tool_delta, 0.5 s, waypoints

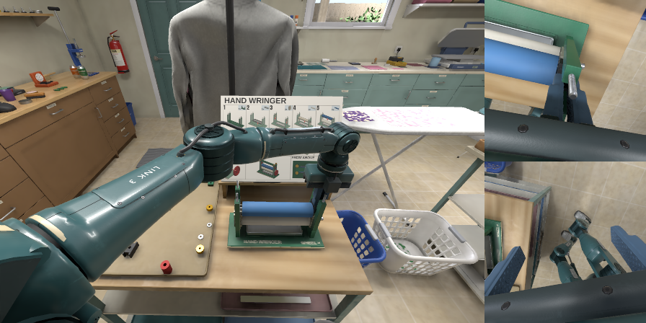R 391 223 90, 0 100 0, 42 0 -91, 110. L 223 428 386, -1 100 0, 100 1 0, 7. Base. Head 21 36. Camera 578, 0 59 80, 100 0 0

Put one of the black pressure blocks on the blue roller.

R501500500500500500500 L500500503500500500514 B500500500
